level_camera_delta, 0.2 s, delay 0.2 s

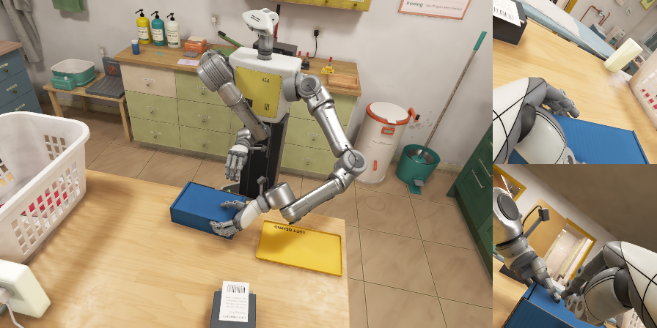R 8 810 921, -18 64 -74, -21 -76 -61, 0, tips 19 51 131, 27 58 137, 6 49 133, -11 55 131. L -41 847 764, -85 36 38, 30 -25 92, 67, tips 12 -12 134, 25 -94 135, 7 -96 135, -12 -98 131. Base. Camera 927, 4 63 78, 100 -7 0

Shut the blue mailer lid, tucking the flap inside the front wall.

R501493506500500500500t499496501i499497499m500504502r500500500 L502506502496502502506t499505500i500498500m500500500r500501500 B500500500
